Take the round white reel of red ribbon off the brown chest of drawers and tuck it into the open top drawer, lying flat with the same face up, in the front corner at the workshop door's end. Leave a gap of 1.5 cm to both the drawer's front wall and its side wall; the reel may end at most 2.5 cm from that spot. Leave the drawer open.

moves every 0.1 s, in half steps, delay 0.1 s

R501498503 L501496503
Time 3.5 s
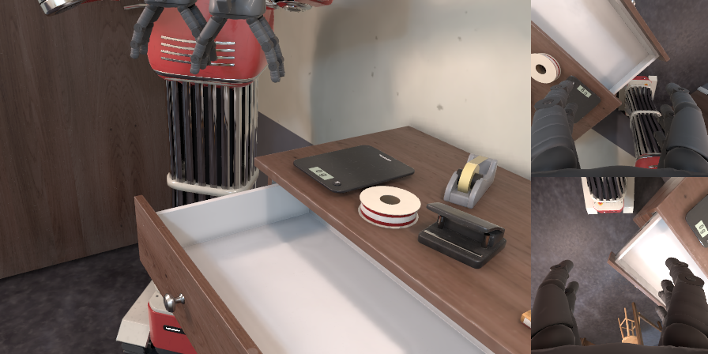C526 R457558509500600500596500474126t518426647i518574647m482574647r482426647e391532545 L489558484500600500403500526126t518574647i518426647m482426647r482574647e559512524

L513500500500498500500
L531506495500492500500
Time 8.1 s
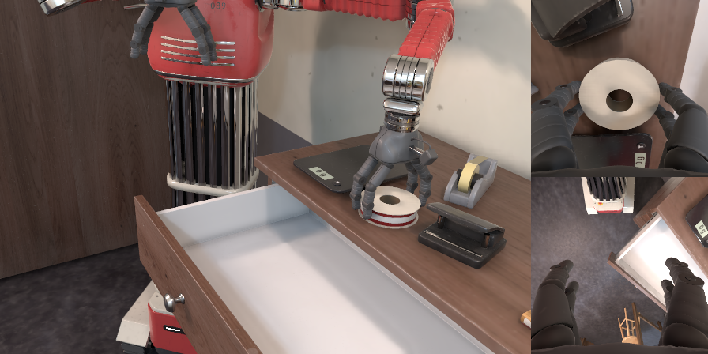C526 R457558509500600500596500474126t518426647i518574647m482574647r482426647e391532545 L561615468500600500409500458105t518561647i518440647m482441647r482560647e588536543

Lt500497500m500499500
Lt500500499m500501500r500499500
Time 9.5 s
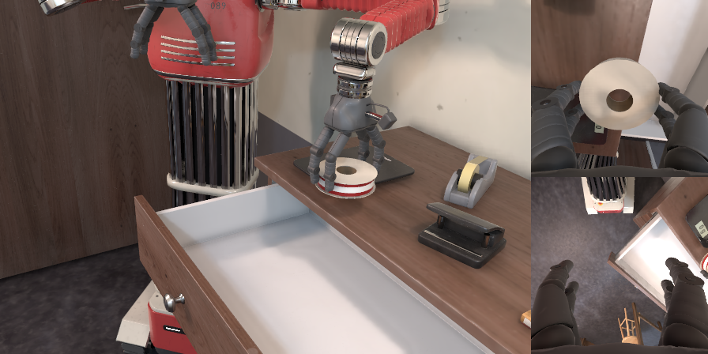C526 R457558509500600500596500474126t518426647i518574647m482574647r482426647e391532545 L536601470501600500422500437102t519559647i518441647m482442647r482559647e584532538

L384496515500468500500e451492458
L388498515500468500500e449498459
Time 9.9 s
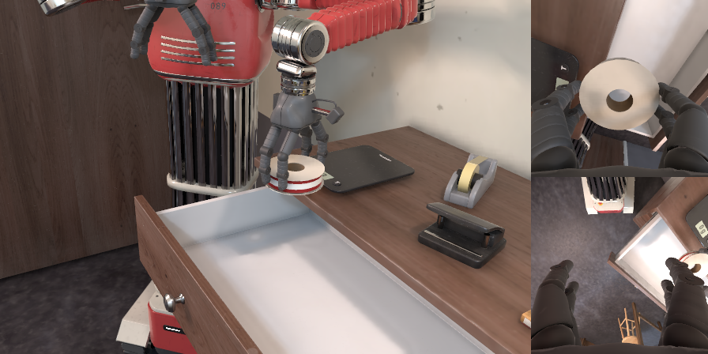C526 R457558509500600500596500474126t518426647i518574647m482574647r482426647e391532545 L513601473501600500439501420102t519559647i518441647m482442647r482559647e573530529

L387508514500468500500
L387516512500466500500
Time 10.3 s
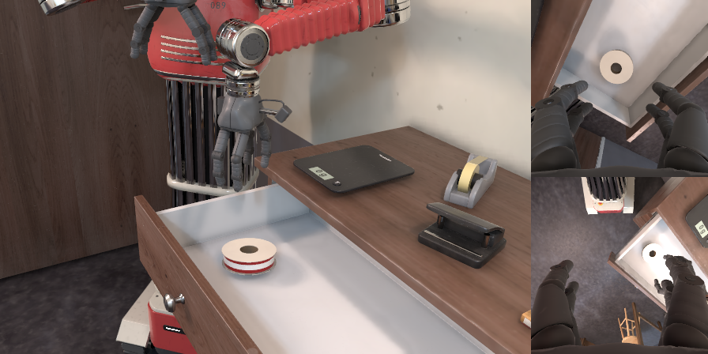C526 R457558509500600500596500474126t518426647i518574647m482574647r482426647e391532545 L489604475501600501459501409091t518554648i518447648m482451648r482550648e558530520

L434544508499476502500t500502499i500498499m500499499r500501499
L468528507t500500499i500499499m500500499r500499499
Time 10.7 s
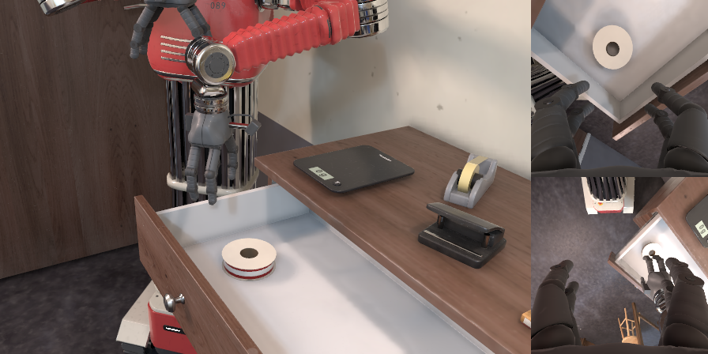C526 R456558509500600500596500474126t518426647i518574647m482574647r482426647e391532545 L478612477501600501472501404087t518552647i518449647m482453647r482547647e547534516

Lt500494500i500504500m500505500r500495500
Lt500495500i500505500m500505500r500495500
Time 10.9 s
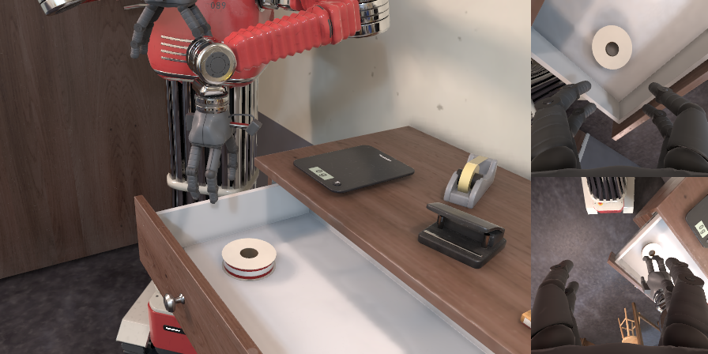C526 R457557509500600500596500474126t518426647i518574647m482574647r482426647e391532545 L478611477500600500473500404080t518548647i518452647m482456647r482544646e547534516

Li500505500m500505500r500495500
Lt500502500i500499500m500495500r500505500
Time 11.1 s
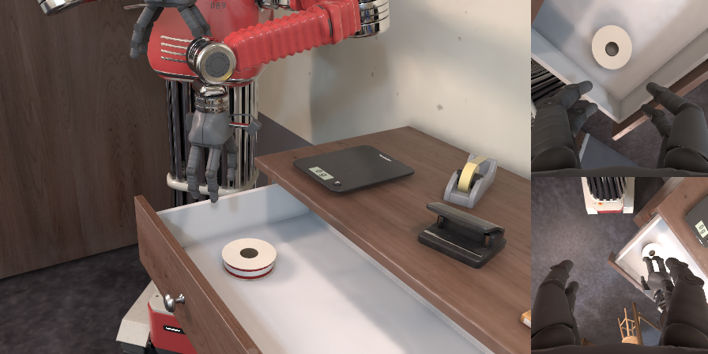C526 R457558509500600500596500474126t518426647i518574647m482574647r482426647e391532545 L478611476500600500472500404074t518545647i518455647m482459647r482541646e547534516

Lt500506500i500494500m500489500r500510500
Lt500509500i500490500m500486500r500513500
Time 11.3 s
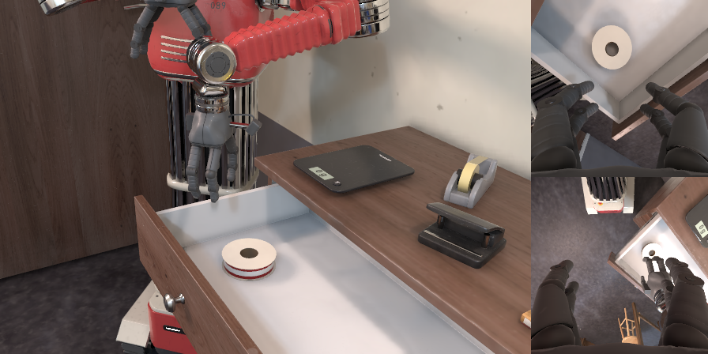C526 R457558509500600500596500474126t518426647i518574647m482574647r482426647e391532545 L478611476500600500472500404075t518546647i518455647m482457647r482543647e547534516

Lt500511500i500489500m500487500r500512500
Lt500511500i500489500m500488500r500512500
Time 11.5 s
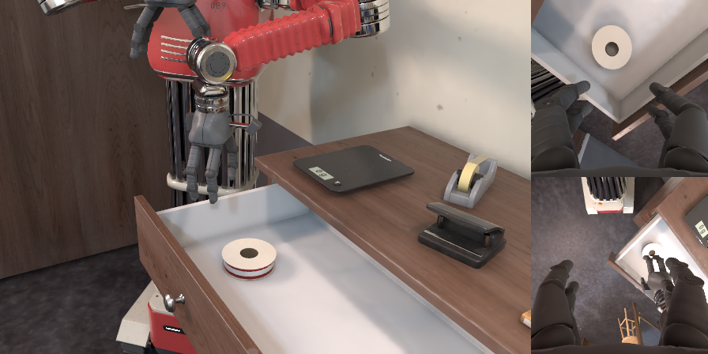C526 R457558509500600500596500474126t518426647i518574647m482574647r482426647e391532545 L478611476500600500472500404087t518552647i518449647m482448647r482551647e547534516

Lt500512500i500489500m500489500r500512500
Lt500509500i500488500m500489500r500512500
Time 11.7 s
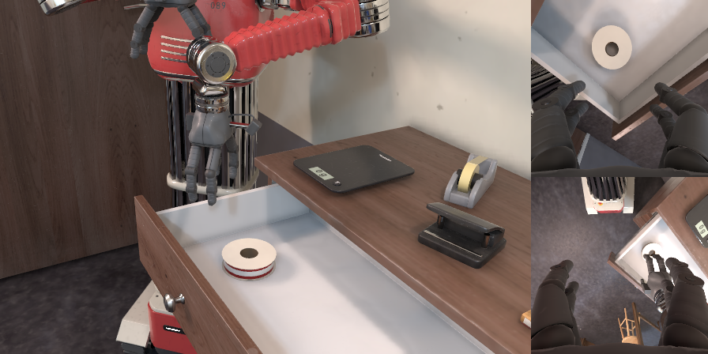C526 R457558509500600500596500474126t518426647i518574647m482574647r482426647e391532545 L478611476500600500472500404102t519559647i518442647m482441647r482558647e547534516

Lt500511500i500488500m500489500r500511500
Li500490500m500490500r500510500
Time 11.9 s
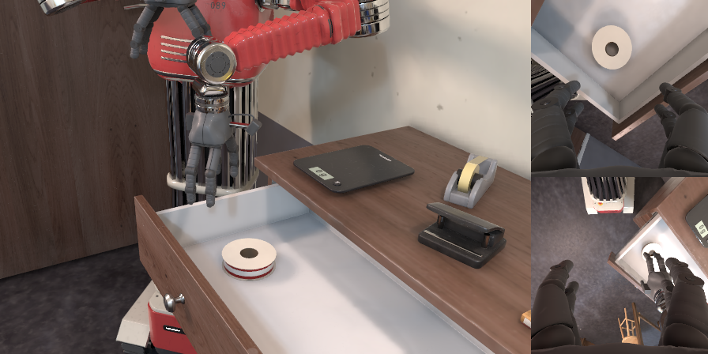C526 R457558509500600500596500474126t518426647i518574647m482574647r482426647e391532545 L478611476500600500472500404116t519566647i518434647m482434647r482566647e547534516

hold
Lt500503500i500498500m500498500
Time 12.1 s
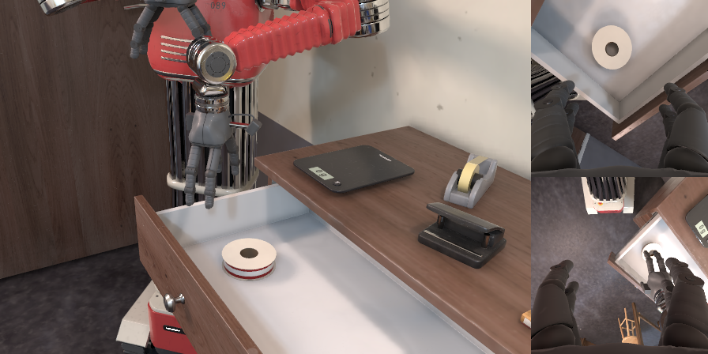C526 R457558509500600500596500474126t518426647i518574647m482574647r482426647e391532545 L478611476500600500472500404126t519572647i518427647m482427647r482573647e547534516

hold
hold
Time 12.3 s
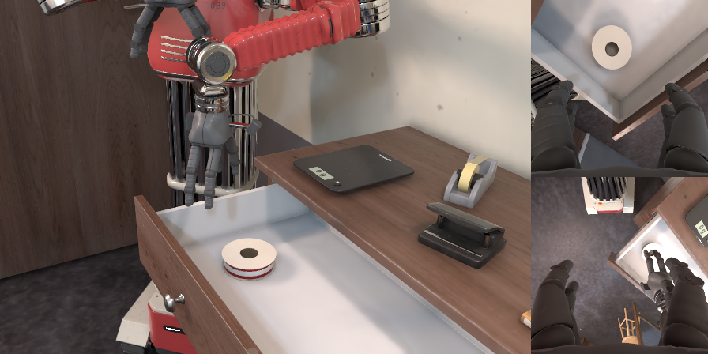C526 R457558509500600500596500474126t518426647i518574647m482574647r482426647e391532545 L478611476500600500472500404126t519574647i518426647m482426647r482575647e547534516

hold
L521506503
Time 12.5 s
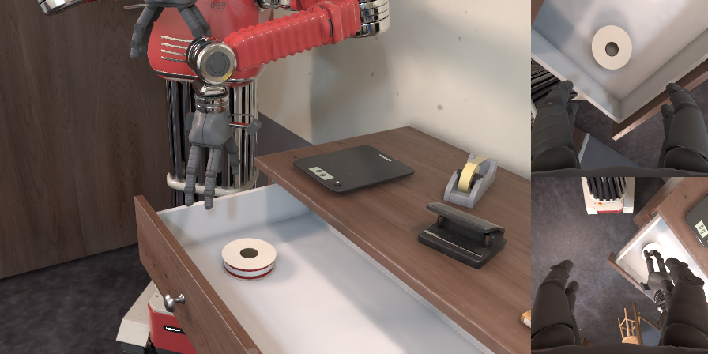C526 R457558509500600500596500474126t518426647i518574647m482574647r482426647e391532545 L478611476500600500472500404126t519574647i518426647m482426647r482574647e547534516

L542516505
L566532506500498500500
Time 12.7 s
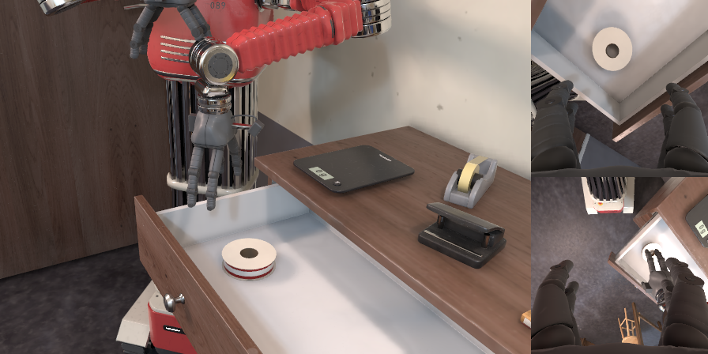C526 R456558509500600500596500474126t518426647i518574647m482574647r482426647e391532545 L480613477500600500472500404126t519574647i518426647m482426647r482574647e548534516

L575548506
L564572505
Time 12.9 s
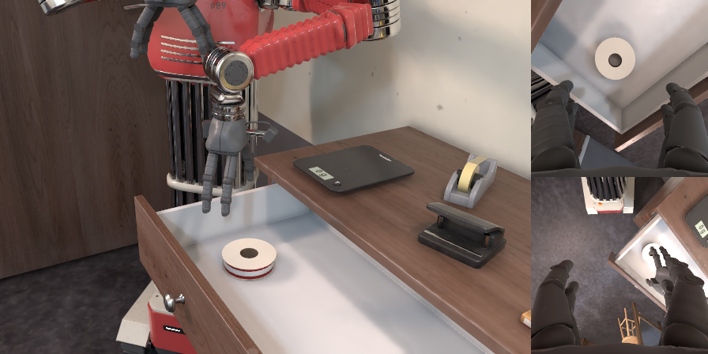C526 R457558509500600500596500474126t518426647i518574647m482574647r482426647e391532545 L488616477500600500473500404126t519574647i518426647m482426647r482574647e553536518

L543584503
L521590503
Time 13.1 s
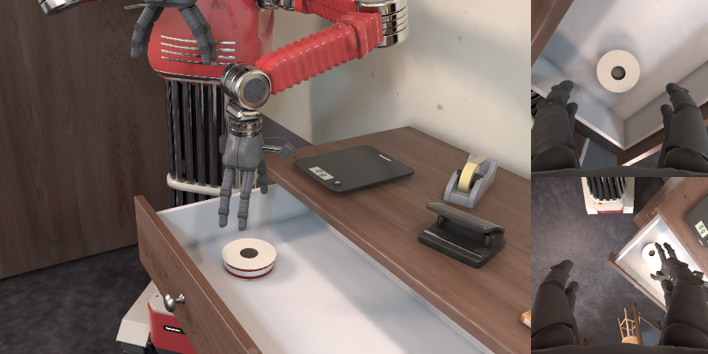C526 R457558509500600500596500474126t518426647i518574647m482574647r482426647e391532545 L494625477500600500473500404126t519574647i518426647m482426647r482574647e558539520

L507584504500498500500
L499560502
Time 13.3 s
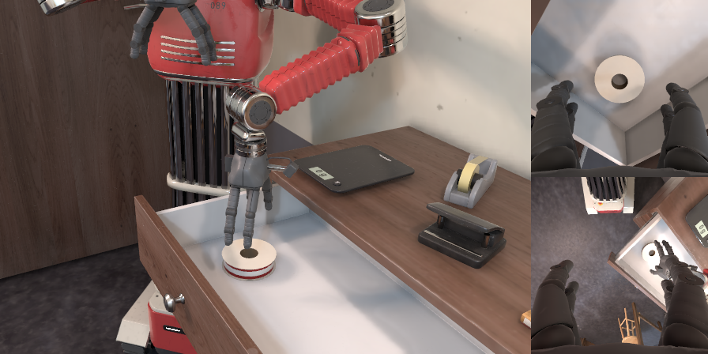C526 R457558509500600500596500474126t518426647i518574647m482574647r482426647e391532545 L496635477500600500473500404126t519574647i518426647m482426647r482574647e558544521

L499536502e488514497
L500518500
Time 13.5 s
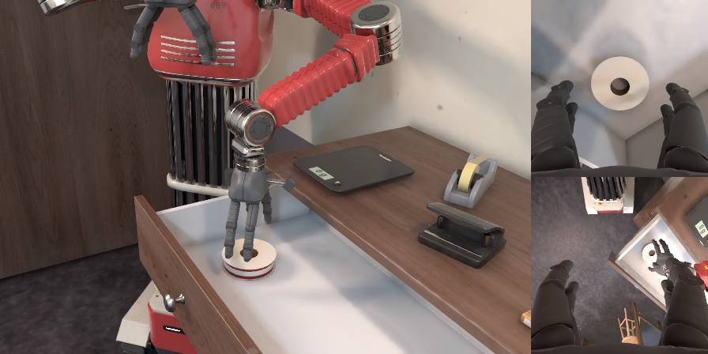C526 R457558509500600500596500474126t518426647i518574647m482574647r482426647e391532545 L495640477500600500474500403126t519574647i518426647m482426647r482574647e557547521

L500506500
L499500502
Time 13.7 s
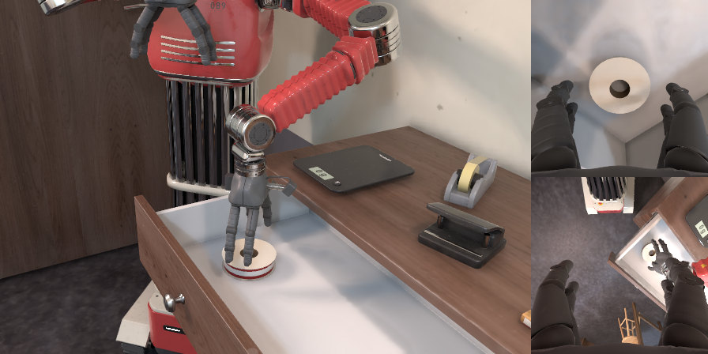C526 R457558509500600500596500474126t518426647i518574647m482574647r482426647e391532545 L495642477500600500474500403126t519574647i518426647m482426647r482574647e556548520

hold
hold
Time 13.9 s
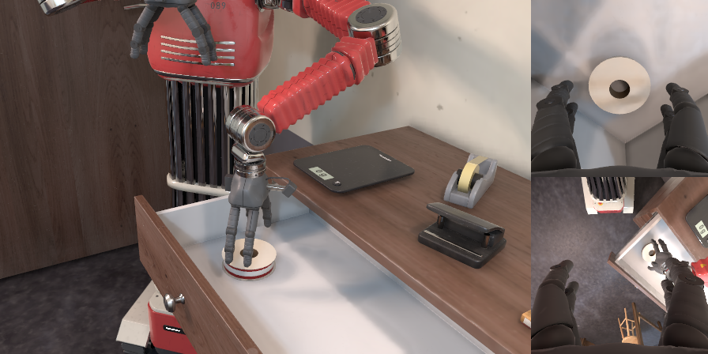C526 R457558509500600500596500474126t518426647i518574647m482574647r482426647e391532545 L495643477500600500474500403126t519574647i518426647m482426647r482574647e556548520

hold
L502506501
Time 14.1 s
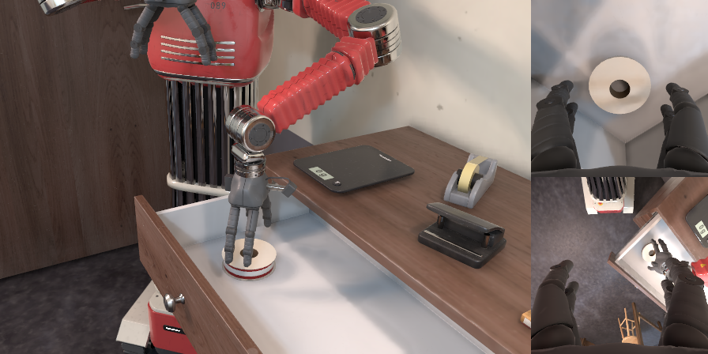C526 R457558509500600500596500474126t518426647i518574647m482574647r482426647e391532545 L495643477500600500474500403126t519574647i518426647m482426647r482574647e556548520

L502518501t500498500i500502500m500501500r500498500
L502532501t500495500i500505500m500505500r500495500
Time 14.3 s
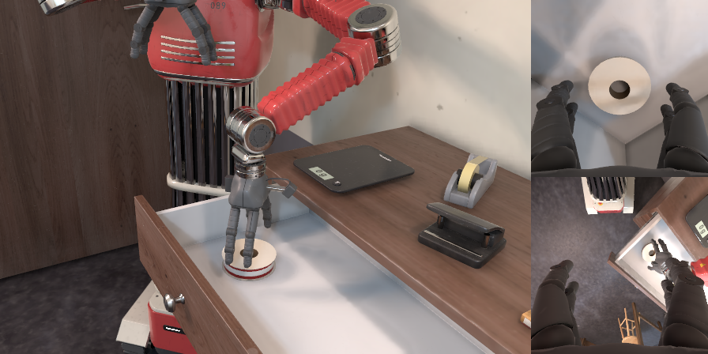C526 R457558509500600500596500474126t518426647i518574647m482574647r482426647e391532545 L495644477500600500474500403126t519574647i518426647m482426647r482574647e556548520

L502538501500502500500t500495500r500495500
L501534503t500496500i500503500r500496500
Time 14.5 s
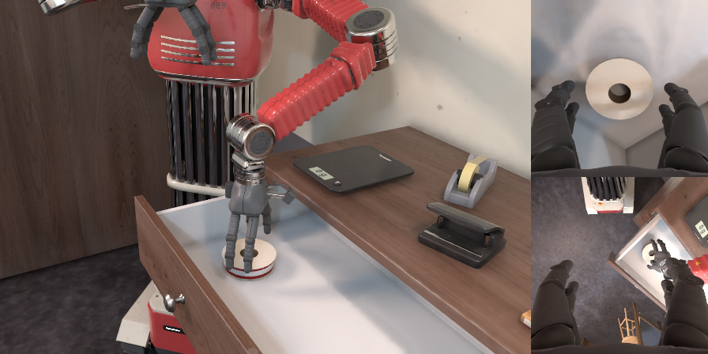C526 R457558509500600500596500474126t518426647i518574647m482574647r482426647e391532545 L496648477500600500474500403125t519570647i518430647m482430647r482570647e555550520

L499526502t500497500i500503500m500503500r500496500
L499512502t500497500i500503500m500504500r500496500
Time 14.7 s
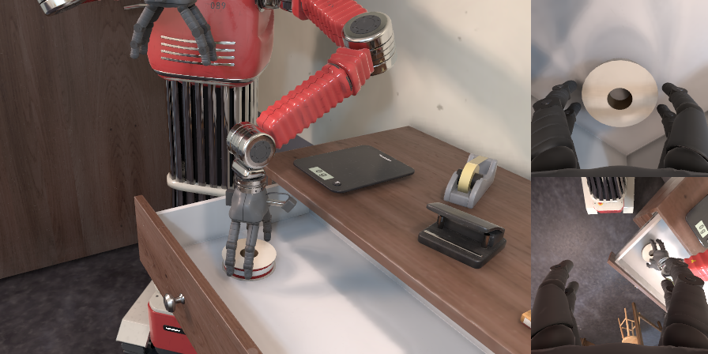C526 R457558509500600500596500474126t518426647i518574647m482574647r482426647e391532545 L496651477500600500473500404121t519568647i518431647m482432647r482568647e554552520

Li500503499r500496499
Lt500497499i500503499m500503499r500497499
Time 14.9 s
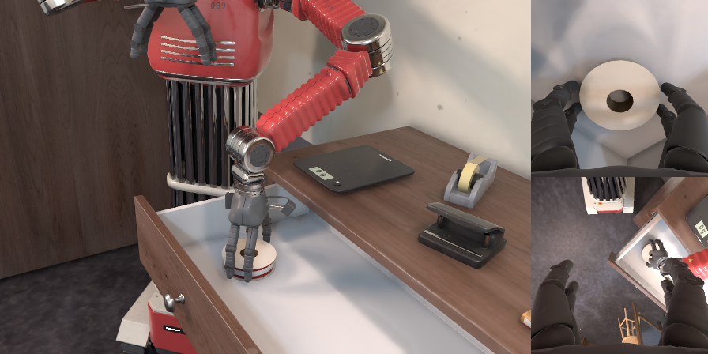C526 R457558509500600500596500474126t518426647i518574647m482574647r482426647e391532545 L495653477500600500473500404116t519566647i518434647m482435647r482565647e553554520

Lt500497500i500503500m500503500r500496500
Lt500497500i500505500m500504500r500495500
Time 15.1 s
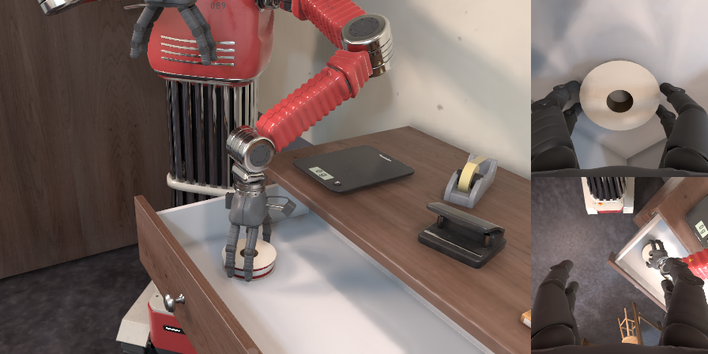C526 R457558509500600500596500474126t518426647i518574647m482574647r482426647e391532545 L495653477500600500473500404112t519564647i518436647m482436647r482563646e553554520

Lt500497500i500505500m500504500r500495500
Lt500497500i500504500m500504500r500495500
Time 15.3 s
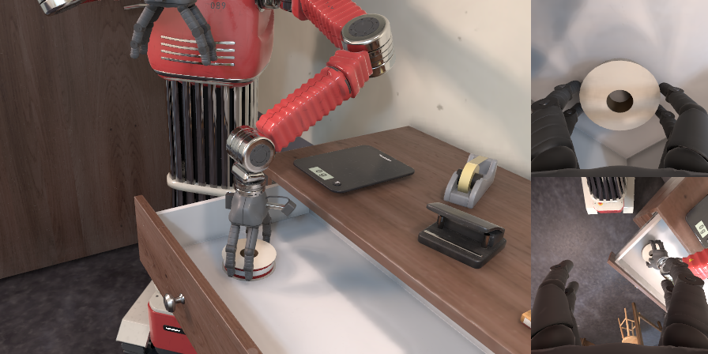C526 R457558509500600500596500474126t518426647i518574647m482574647r482426647e391532545 L495653477500600500473500404108t519562647i518439647m482439647r482560647e553554520

Lt500497500i500505500m500504500r500499500
Lt500497500i500499500m500499500
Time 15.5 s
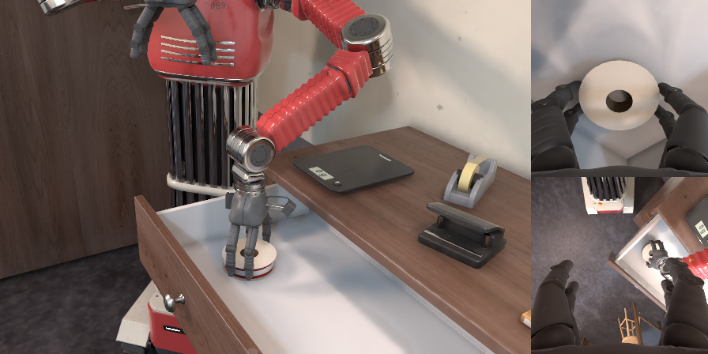C526 R457558509500600500596500474126t518426647i518574647m482574647r482426647e391532545 L495653477500600500473500404104t519560647i518440647m482440647r482559646e553554520

Lt500497500i500499500
Lt500498501i500505501m500505501r500493501
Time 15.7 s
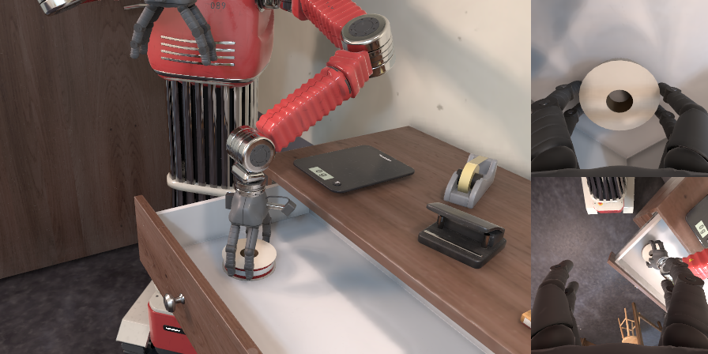C526 R457558509500600500596500474126t518426647i518574647m482574647r482426647e391532545 L495653477500600500473500404103t519559647i518440647m482440647r482560646e553554520

Lt500496501i500513501m500512501r500489501
L500494500m500512501
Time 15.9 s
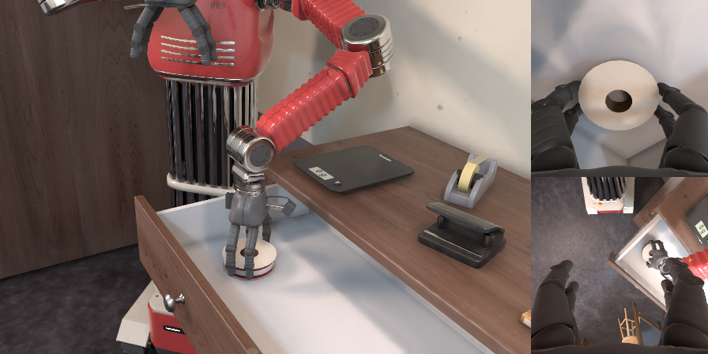C526 R457558509500600500596500474126t518426647i518574647m482574647r482426647e391532545 L495653477500600500473500404102t519559647i518440647m482440647r482558647e553554520

L496482500i500510501m500510501
L486468502m500508501
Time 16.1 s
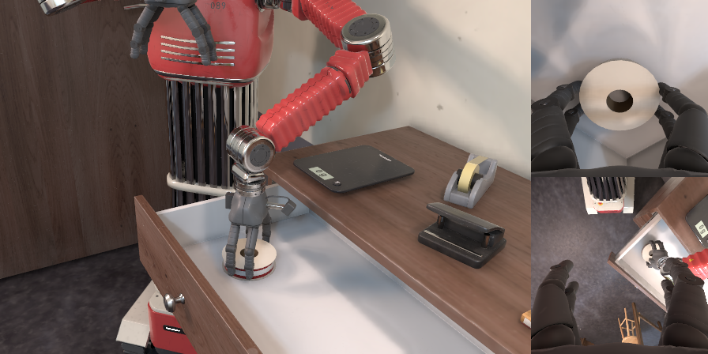C526 R457558509500600500596500474126t518426647i518574647m482574647r482426647e391532545 L495652477500600500473500404101t519559647i518442647m482442647r482559646e553553520

L458468504
L429478503
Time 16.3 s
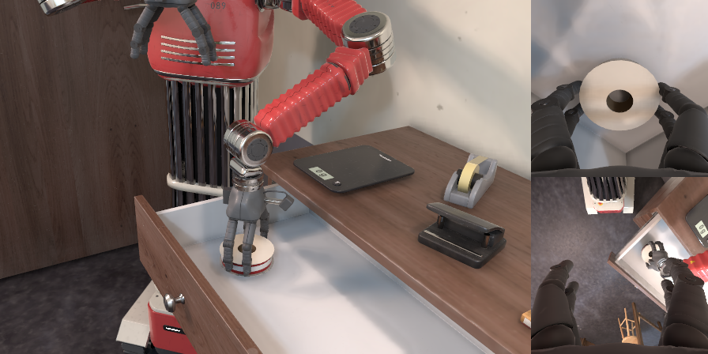C526 R457558509500600500596500474126t518426647i518574647m482574647r482426647e391532545 L494649477500600500473500404101t519559647i518442647m482442647r482559646e553552520

L410490503
L411500504e429506481
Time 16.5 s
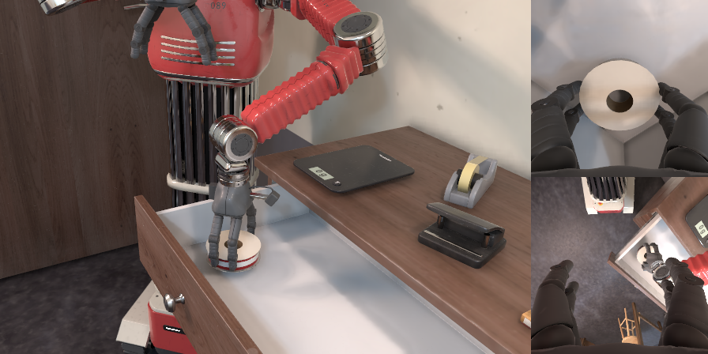C526 R457558509500600500596500474126t518426647i518574647m482574647r482426647e391532545 L485647477500600500473500404101t519559647i518442647m482442647r482559646e549552518

L430512506499500502500
L456520503
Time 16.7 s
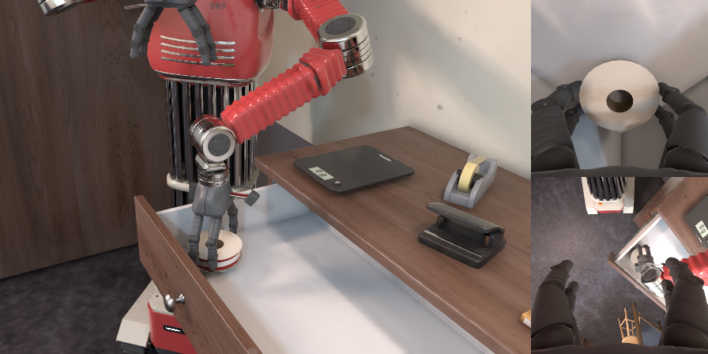C526 R456558509500600500596500474126t518426647i518574647m482574647r482426647e391532545 L476648478500600500473500404101t519559647i518442647m482442647r482559646e541553516

L479522503
L493516501
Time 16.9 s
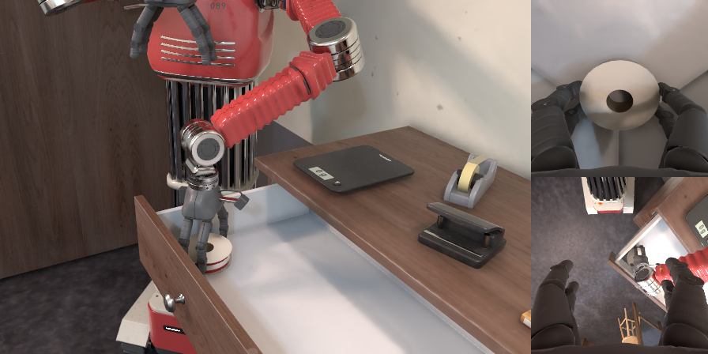C526 R457558509500600500596500474126t518426647i518574647m482574647r482426647e391532545 L472651478500600500473500404101t519559647i518442647m482442647r482559646e536555515

hold
hold
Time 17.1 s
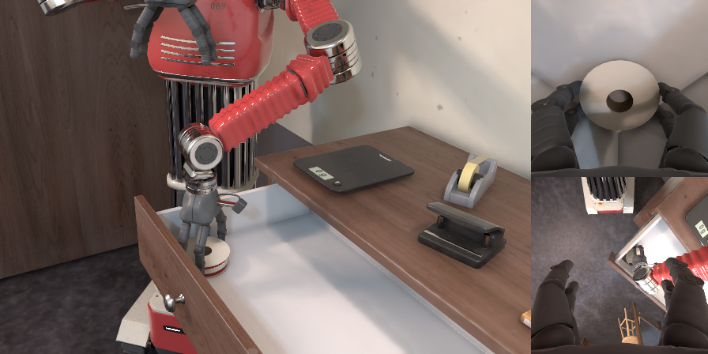C526 R457558509500600500596500474126t518426647i518574647m482574647r482426647e391532545 L472653478500600500473500404101t519559647i518442647m482442647r482559646e535556515

L501498503
hold
hold
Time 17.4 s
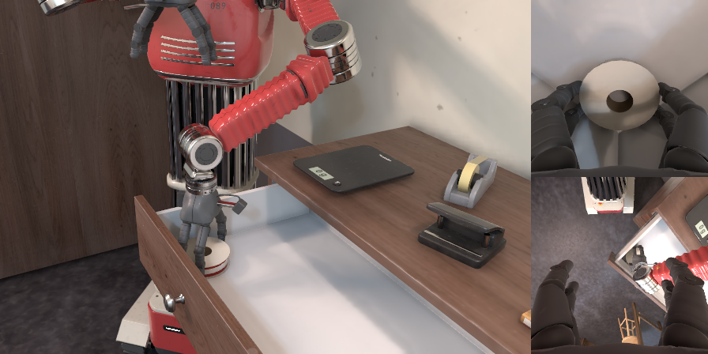C526 R457558509500600500596500474126t518426647i518574647m482574647r482426647e391532545 L472653478500600500473500404101t519559647i518442647m482442647r482559646e535556515

L502498501
Lt500498501i500504501m500504501r500495501
Lt500501500i500500501m500501500r500500501
Li500499500m500499500r500501500
hold
Lt500501500i500499500m500499500r500501500
Li500499500m500499500
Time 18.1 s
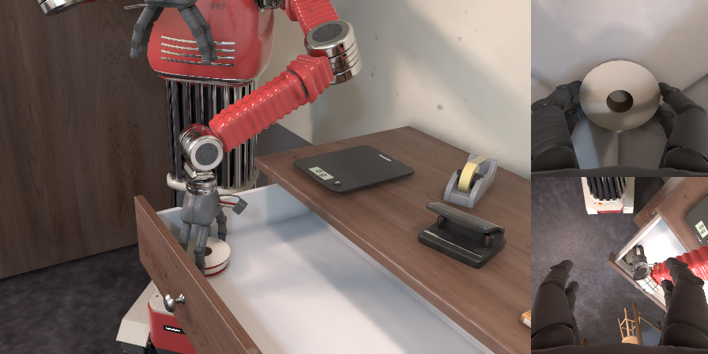C526 R457558509500600500596500474126t518426647i518574647m482574647r482426647e391532545 L472653478499600500473500404105t519561647i518440647m482440647r482561646e535556515

Lt500505500i500495500m500495500r500505500
Lt500504500r500504500
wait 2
L499486502
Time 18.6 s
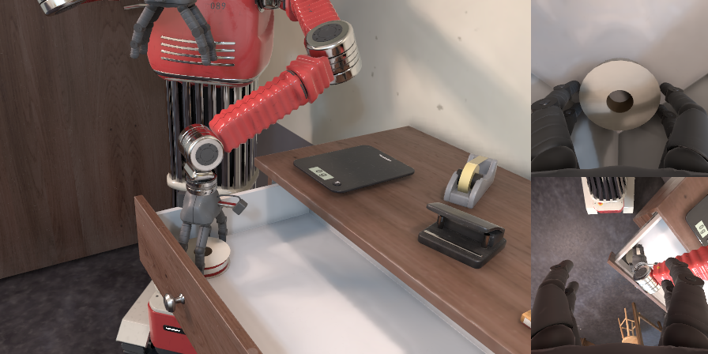C526 R457558509500600500596500474126t518426647i518574647m482574647r482426647e391532545 L472653478499600500473500404114t519565647i518436647m482436647r482565647e535556516

L499468502
L502442501
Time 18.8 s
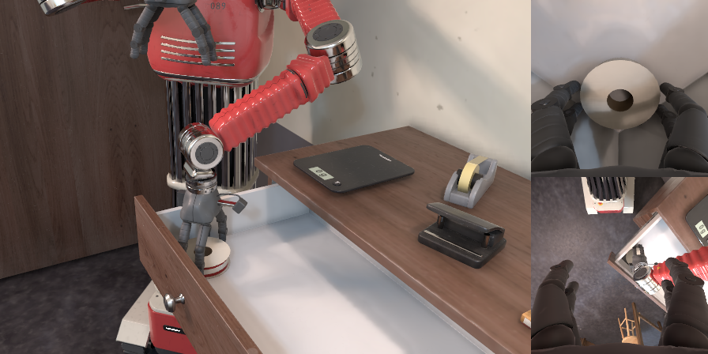C526 R457558509500600500596500474126t518426647i518574647m482574647r482426647e391532545 L472651478499600500473500404114t519565647i518436647m482436647r482565647e535556515

L503418499
L507404499t500503500i500496500m500496500r500503500
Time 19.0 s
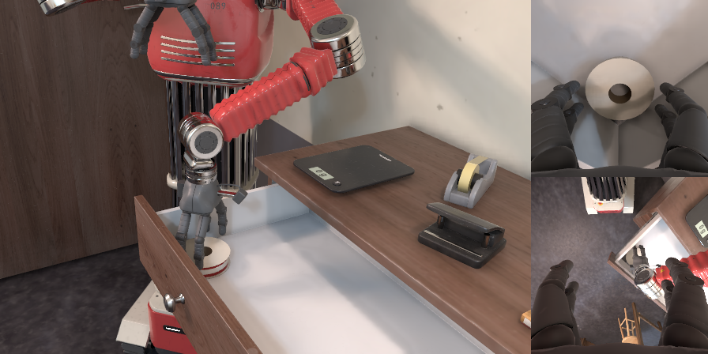C526 R457558509500600500596500474126t518426647i518574647m482574647r482426647e391532545 L472645478499600500473499404114t519565647i518436647m482436647r482565647e537553515

L512396499t500507500i500493500m500493500r500507500
L520394496t500508500i500491500m500492500r500508500
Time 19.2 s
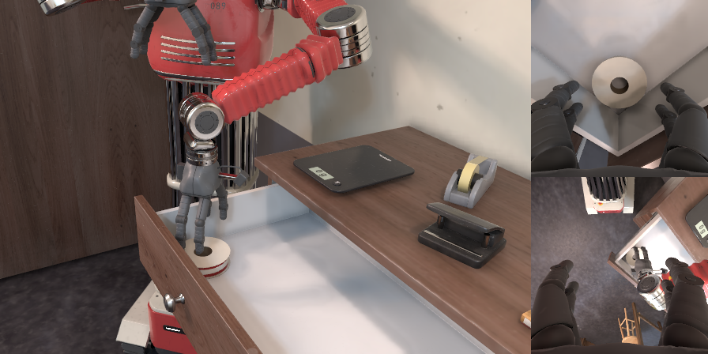C526 R457558509500600500596500474126t518426647i518574647m482574647r482426647e391532545 L473635478499600499473499404118t519567647i518433647m482433647r482567647e540548515

L523392494e531444504
L523396494i500498500e526444506
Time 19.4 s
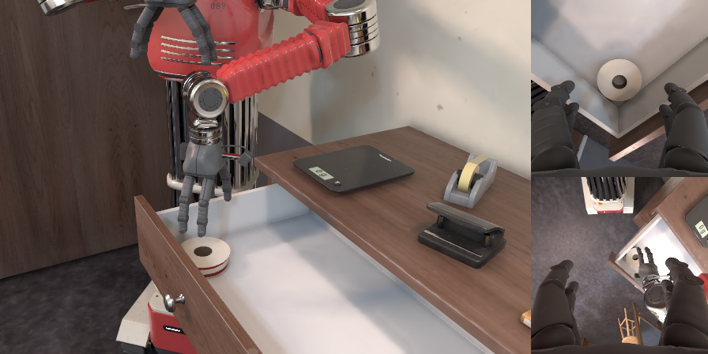C526 R457558509500600500596500474126t518426647i518574647m482574647r482426647e391532545 L475624477499600499473499404126t519573647i518427647m482427647r482573646e543543515

L525400494
L522412495
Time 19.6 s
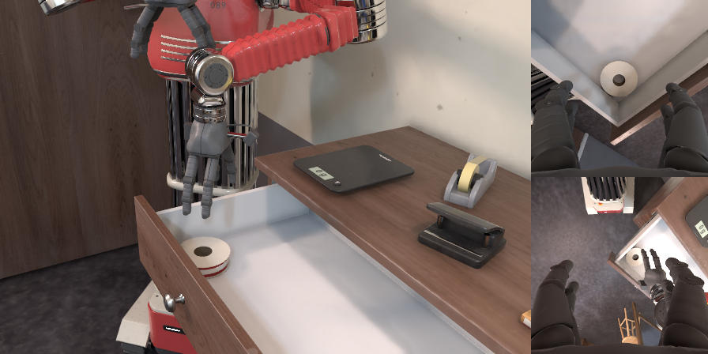C526 R457557509500600500596500474126t518426647i518574647m482574647r482426647e391532545 L477614476499600500473499404126t519574647i518426647m482426647r482574646e546537516

L517436497
L510456498
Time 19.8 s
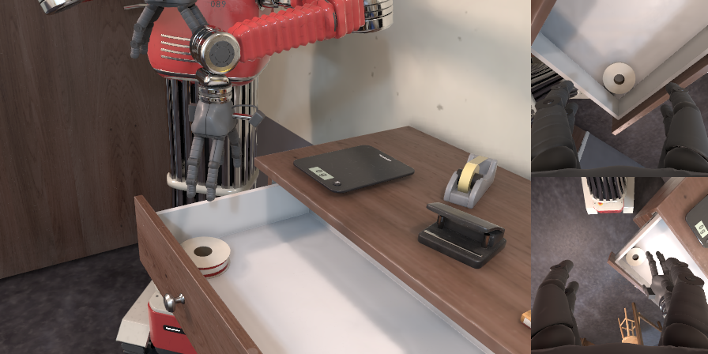C526 R457558509500600500596500474126t518426647i518574647m482574647r482426647e391532545 L479605476499600500473499404126t519574647i518426647m482426647r482574646e549533517

hold
hold
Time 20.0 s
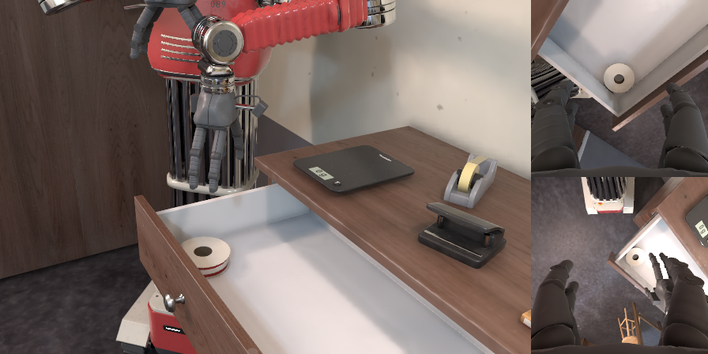C526 R457558509500600500596500474126t518426647i518574647m482574647r482426647e391532545 L480602475499600500473500404126t519574647i518426647m482426647r482574646e550531517

hold
hold
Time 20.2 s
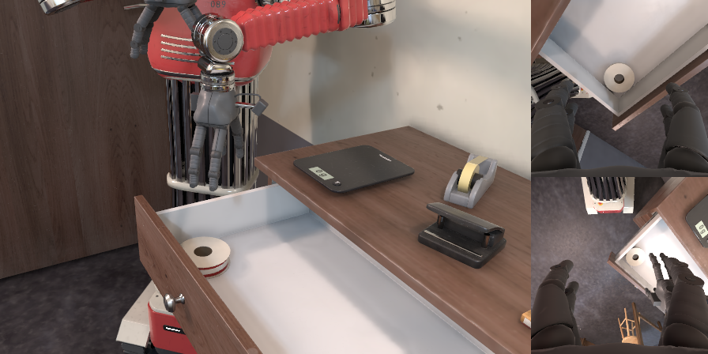C526 R457558509500600500596500474126t518426647i518574647m482574647r482426647e391532545 L480602476499600500473500404126t519574647i518426647m482426647r482574646e550530517

hold
hold
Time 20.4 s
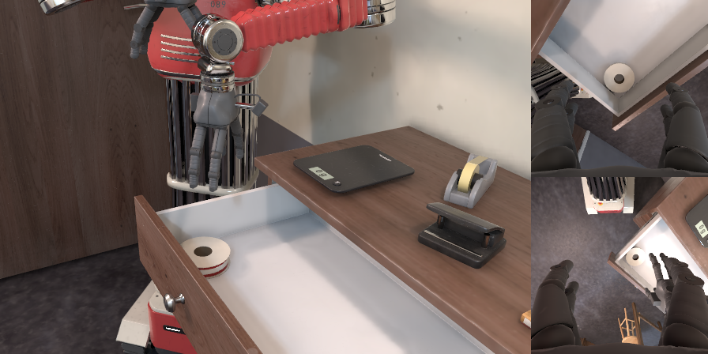C526 R457558509500600500596500474126t518426647i518574647m482574647r482426647e391532545 L480602476499600500473500404126t519574647i518426647m482426647r482574646e550530517

hold
hold
